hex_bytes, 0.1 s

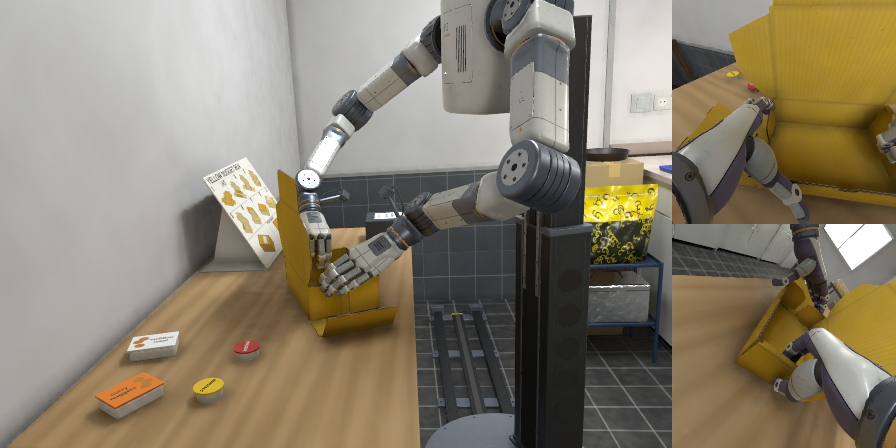R -68 433 1320, -6 99 -13, 28 -11 -95, 9, tips 15 27 124, 22 51 123, 6 51 122, -9 43 53, -22 42 50. L 0 412 1145, -42 81 42, 76 6 65, 96, tips 15 37 106, 21 -129 107, 4 -130 108, -13 -131 105, -31 -125 83. Base. Camera 1275, -2 24 97, 100 7 0

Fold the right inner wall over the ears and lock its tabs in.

8058107B2800800800B287FE7A88018008948168008918198027F3823800800800800800800800800800000800800800800800800800800800800800800800800800800800800
